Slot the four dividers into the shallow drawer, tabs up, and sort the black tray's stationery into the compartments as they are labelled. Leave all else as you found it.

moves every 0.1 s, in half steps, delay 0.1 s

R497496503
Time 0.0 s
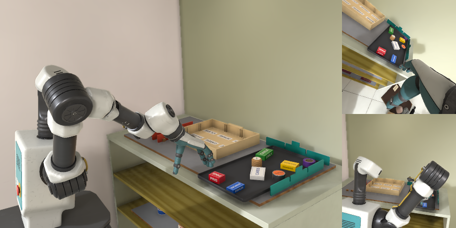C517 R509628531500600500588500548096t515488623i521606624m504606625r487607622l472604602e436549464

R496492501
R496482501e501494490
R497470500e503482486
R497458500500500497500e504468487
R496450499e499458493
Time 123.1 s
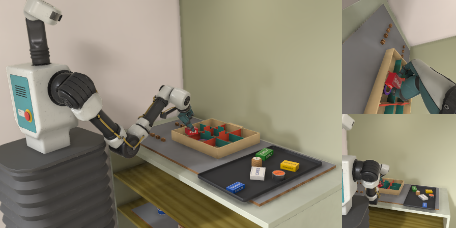C517 R513642674544588519460500592020t516522625i516569625m507545563r490543556l478542551e446627602

R478496591500466500500
R482496569500474500500
R486496543500484500500
R493496518
R496496504
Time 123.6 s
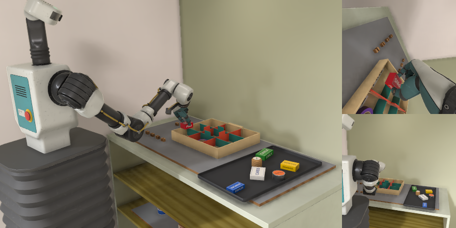C517 R509642692539588528441501580020t516522625i516569625m507545563r490543556l478542551e450618610

hold
hold
Rt500513497i501489498
hold
hold
hold
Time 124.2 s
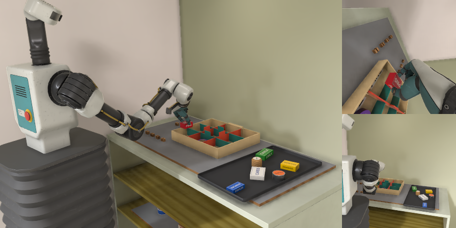C517 R509642692539588528441500580020t515523624i515570626m507545563r490543556l478542551e450618610

hold
R497496497
hold
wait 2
R493520501503498497500
R492546503506496494500
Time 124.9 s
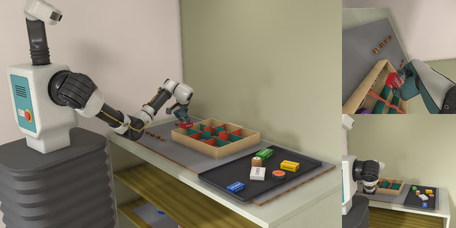C517 R509642692539588528441500580020t515523624i515570626m507545563r490543556l478542551e450618610

R492570503
R496570501
R497558500
R497540500
R497518500
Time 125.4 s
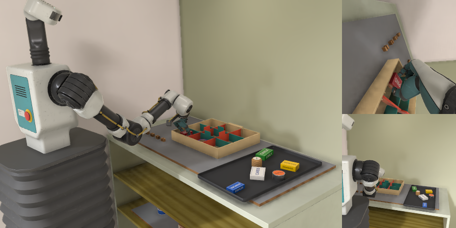C517 R508657692540586531439500579020t515523624i515570626m507545563r490543556l478542551e448622607

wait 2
Rt501508499i501490498
R497496500t500503500i500497500
Rt500499500i500501500
R497492500t500497500i500503500
R497470500t500495500i500505500
